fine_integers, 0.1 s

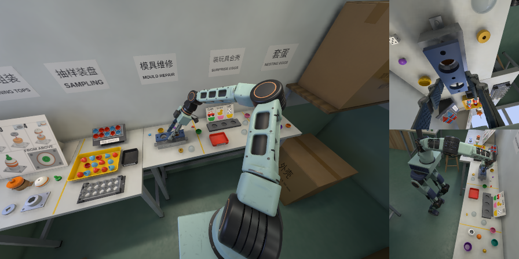R 568 190 887, -6 58 -81, -99 -10 0, 55. Base. Head -9 46. Camera 0 123 1494, 69 -10 -72, -15 -99 0
56801,19022,88697,-19715,17796,6321,5549,0,0,0,-1484,8048

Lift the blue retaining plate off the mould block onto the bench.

54386,20561,90518,-19708,17779,6347,4417,-9,2,0,-1458,8053
